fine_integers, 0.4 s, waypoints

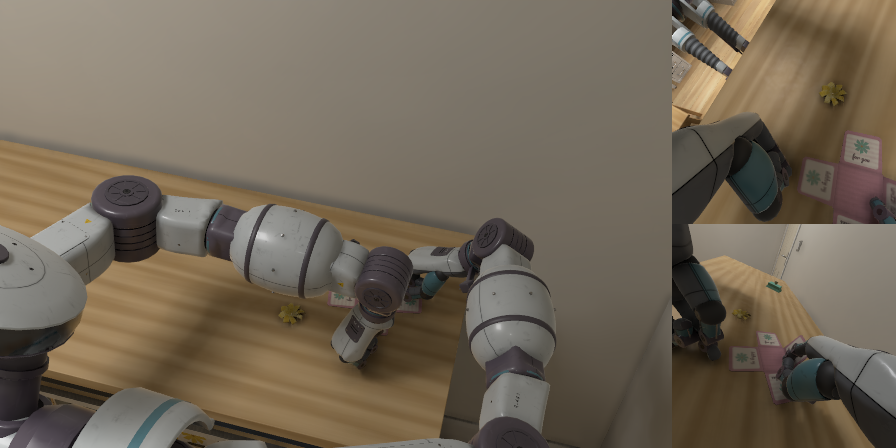R 780 -377 825, -10 11 -99, 37 93 6, 0, tips 44 96 117, 40 137 150, 7 49 80. L 646 -326 837, 56 -23 -80, 65 -47 59, 0, tips 30 -54 100, 26 -58 153, 8 -54 93. Base. Camera -297 -539 2055, 69 22 -69, 32 -95 3
77954,-37728,82512,-5595,-29659,-1321,0,4400,9574,11700,3996,13672,14954,737,4948,8046,64623,-32626,83657,22717,12339,5479,0,2956,-5413,9990,2601,-5843,15323,838,-5436,9297,0,0,0

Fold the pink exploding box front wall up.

77988,-37807,81993,-5647,-29641,-1005,0,4391,9569,11696,3825,13272,15130,734,4950,8037,66430,-32239,83345,22759,12234,5449,0,3027,-5465,9956,2601,-6043,15423,823,-5394,9345,5,-2,0
